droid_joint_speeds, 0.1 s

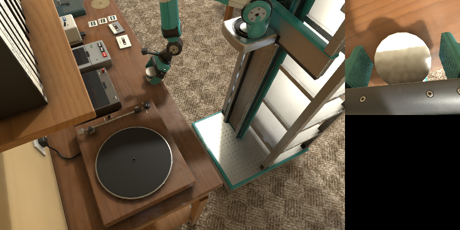R joints 30 66 127 -18 -48 151, 612 -253 842, 60 -12 -79, -19 -98 0, 94. Torso joints 789. Camera 883 533 1752, -24 -49 -84, -90 43 0

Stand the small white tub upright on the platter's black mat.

[0.00, 0.06, -0.04, -0.01, -0.01, -0.01, 0.00, 0.000]
